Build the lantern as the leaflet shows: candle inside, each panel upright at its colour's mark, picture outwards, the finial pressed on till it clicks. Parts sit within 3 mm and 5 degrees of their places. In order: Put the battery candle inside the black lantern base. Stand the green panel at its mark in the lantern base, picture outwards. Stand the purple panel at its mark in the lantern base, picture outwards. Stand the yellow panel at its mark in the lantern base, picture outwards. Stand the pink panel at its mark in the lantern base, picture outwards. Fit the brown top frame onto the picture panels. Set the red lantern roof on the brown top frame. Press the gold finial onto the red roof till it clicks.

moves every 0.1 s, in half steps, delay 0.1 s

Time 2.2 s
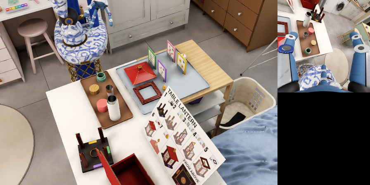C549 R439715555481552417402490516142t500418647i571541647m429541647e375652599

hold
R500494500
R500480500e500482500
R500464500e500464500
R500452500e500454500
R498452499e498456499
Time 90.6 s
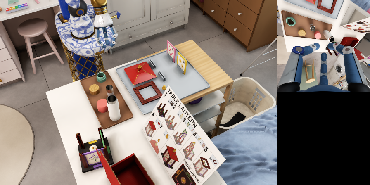C549 R460714508508593465510464407027t500479647i518511646m481511646e405638592

R658494511488572473500e643526534
R696506525485554473500e642540526
R711532544486542472500e631552520
R706560560492536471500e620560514
R689586572500534470500e608566507
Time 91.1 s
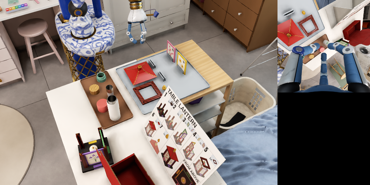C549 R502717513506588453446463424027t500479647i518511646m481511646e443646601

R663604577508530470500e593568501
R637614581512528471500e578568497
R611612578516526477500e566564493
R591604572517526481500e555558492
R569590561516522482500e542550492
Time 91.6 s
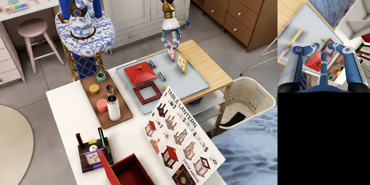C549 R543745532513589457419484443027t500479647i518511646m481511646e468665601

R551574552517518485500e529540492
R535552540513514490500e519530495
R520530526508508493500e511516496
R509512512
R502502504
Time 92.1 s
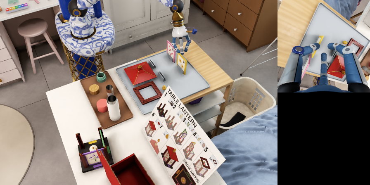C549 R556764545515593466410499457027t500479647i518511646m481511646e476676599

hold
R500498500
hold
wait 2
R502500497
hold
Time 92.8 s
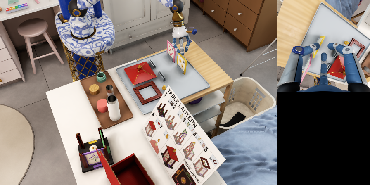C549 R556764545516593466410500456027t500479647i518511646m481511646e476676599

hold
R498498499
hold
R500500500
R502514501
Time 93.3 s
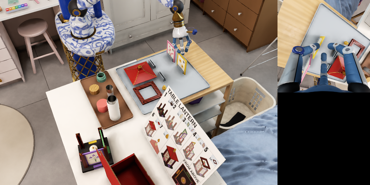C549 R556764544516593466410500456027t500479647i518511646m481511646e476676598

R500530503499502502500
R500544503
R502552501
R500544500
R500532500
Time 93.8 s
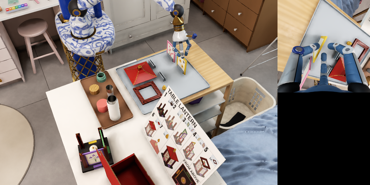C549 R556773545515593466410499457027t500479647i518511646m481511646e479680599

R500516500
hold
hold
Rt500503500i499499500m501499500
Rt500506500i496497500m504498500
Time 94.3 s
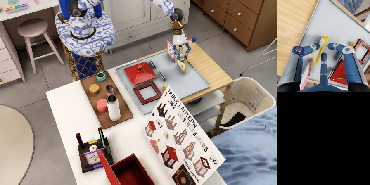C549 R556777545515593466410499457027t500479647i518511646m481511646e480683599

hold
Rt500506500i496498500m504498500
Rt500505500i496498500m504497500
Rt500505500i496498500m504497500
Rt500506500i496498500m504497500
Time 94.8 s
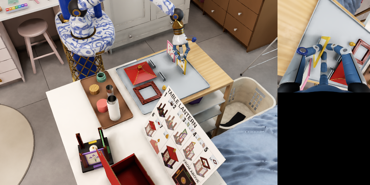C549 R556777545515593466410499457013t500487647i513508647m486508647e480683599

Rt500502500i496497500m504497500
Rt500500499i495497500m500499500
Ri495496500m499500500
Ri494496499
Rt500502499i498498498m502499499
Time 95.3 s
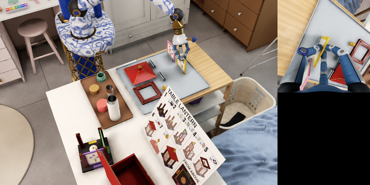C549 R556777545515593466410499457008t500487647i508506648m488507647e480683599

Rt500508496i492494494m509495495
Rt500514493i486490490m517490490
Rt500518490i482487486m519489487
Rt500517491
Ri483488487m516490489
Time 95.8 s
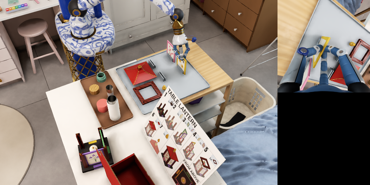C549 R556777545515593466410499457001t500489646i505505646m494505644e480683599

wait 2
R500478500
R497454500
R493428500499496502500
R485416493496490502500
R462426481489472504500
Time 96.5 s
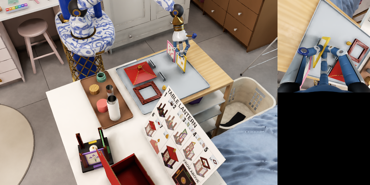C549 R556769545515593466410499456001t500490646i505505645m494505644e478678599

R439446468482456507500
R425462463480450510500
R422470460479448514500
R421474459480448520500
R419474458480448525500
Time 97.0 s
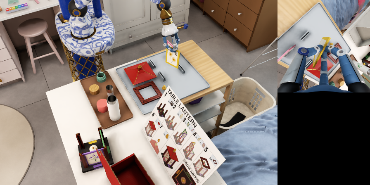C549 R541754537524588460433484427001t500490646i505505645m494505644e463660598

R419472458482450529500
R419470455486452532500
R419470455486452535500
R416472455486452535500
R415472457486452535500
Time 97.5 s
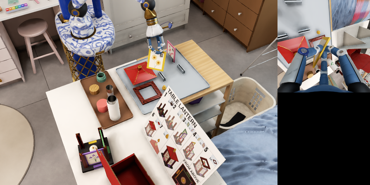C549 R519747526520588457479461410001t500490646i505505645m494505644e448649592

R414470454487454533500
R414470454487452533500
R414470454486454532500
R419472458487456530500
R424474461490460530500
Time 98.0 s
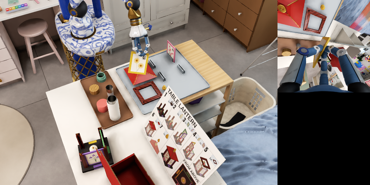C549 R496739514514587453532451419001t500490646i505505645m494505644e433643589

R440480469492470524500
R460486479492480517500
R481492488495490509500
hold
hold
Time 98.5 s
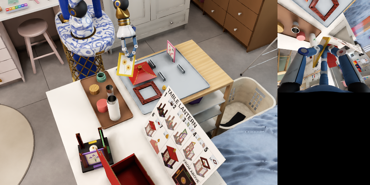C549 R483734507511586450559454434001t500490646i505505645m494505644e425641589

hold
hold
hold
B500499500
B499496502
B498491504
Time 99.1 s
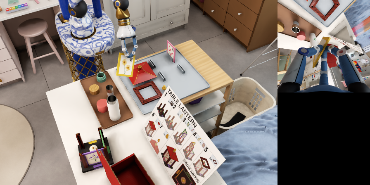C549 R483734507510586450559454433001t500490646i505505645m494505644e425641589

B496486505
B495481507
B494477509
B493472511
B492468512
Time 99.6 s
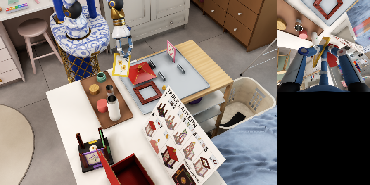C549 R476734507511586450561454435001t500490646i505505645m494505644e418641588

B491464514
B491461515
B490458517
B489454518
B488451519
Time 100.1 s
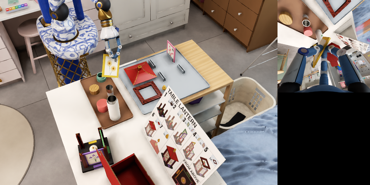C549 R462734506514586451564454438001t500490646i505505645m494505644e400641584

B488449519
B487447520
B487446521
B487444522
B487444522
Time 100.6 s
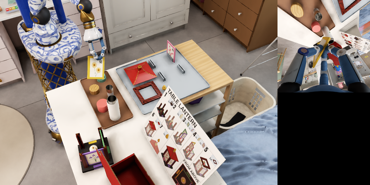C549 R442734504518586452569454443001t500490646i505505645m494505644e375641577

B487443522
B487444521
B486444521
B486445521
B487447521
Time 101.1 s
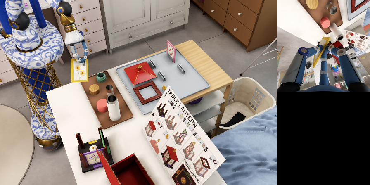C549 R420734500522586454573454449001t500490646i505505645m494505644e348641568

B488449520
B489451519
B489453518
B489456517
B490460516
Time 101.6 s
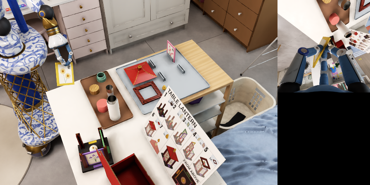C549 R403734495525586456576454454001t500490646i505505645m494505644e325641557

B491463514
B492467512
B492471509
B492474508
B494476510
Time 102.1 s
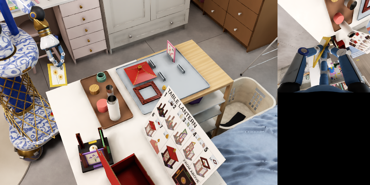C549 R395735492526586456579455458001t500490646i505505645m494505644e309640549

B496482507
B497490505
B499497503
B502499503
B505495508
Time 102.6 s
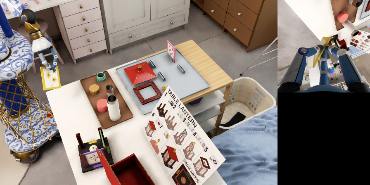C549 R387734490528586457579454460001t500490646i505505645m494505644e298639545

B509487519
B514478530
B519470540
B523463549
B526458557
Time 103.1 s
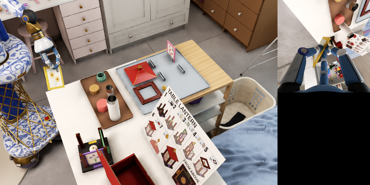C549 R391734490532586460583454468001t500490646i505505645m494505644e297639538

B530453564
B533448570
B536444574
B537442579
B538442582
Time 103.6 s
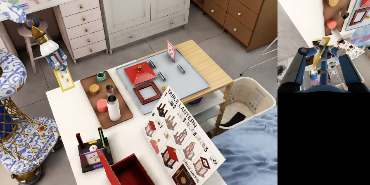C549 R402734490541586470588454489001t500490646i505505645m494505644e298639515

B539441582
R494500501 B540440582
B539442580
R492500502500500500500 B537444576
B534447572
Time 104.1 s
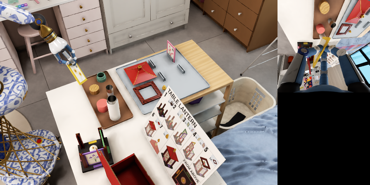C549 R414734496548586483587454516001t500490646i505505645m494505644e307639489

B531451567
B527457559
B524462552
R493500502 B520468543
B515474534
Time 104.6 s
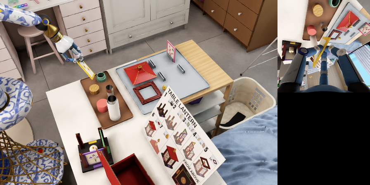C549 R422734502550586495582454535001t500490646i505505645m494505644e319639470

B510482523
B505490513
hold
hold
R514508502
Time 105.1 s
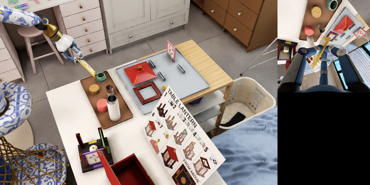C549 R421734504551586498579454541001t500490646i505505645m494505644e327640466

R509504504
hold
hold
hold
hold
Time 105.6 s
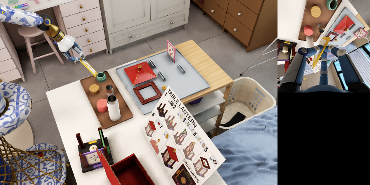C549 R423734504551586498579455541001t500490646i505505645m494505644e329641468

hold
hold
R502498477490490502500 B500500500
R506498448479478504500
R511496420469466506500
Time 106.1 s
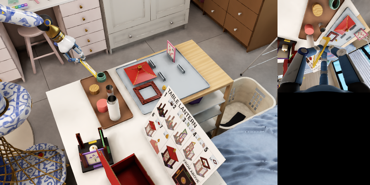C549 R424734501550587497577457547001t500490646i505505645m494505644e329641468

R513496405459458508500
R512496394457454509500
R512496389458454512500
R514496395459454519500
R516496395462456527500
